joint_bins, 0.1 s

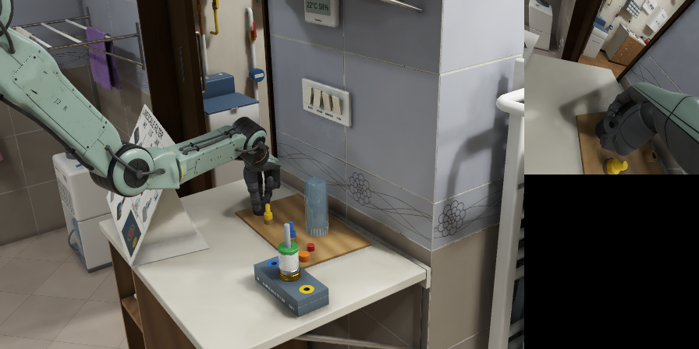R joints -17 27 63 20 -58 -34, 691 263 43, 0 0 -100, 71 71 0, 32, tips 20 30 149, 31 82 149, 8 80 150, -13 48 73. Torso joints 788. Base. Camera 6 -1056 753, 43 81 -39, 87 -49 -7

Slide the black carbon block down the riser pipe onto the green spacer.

128 128 128 128 128 128 38 128 128 128 128 128 128 128 128 127 128 128 128 128 128 128 128
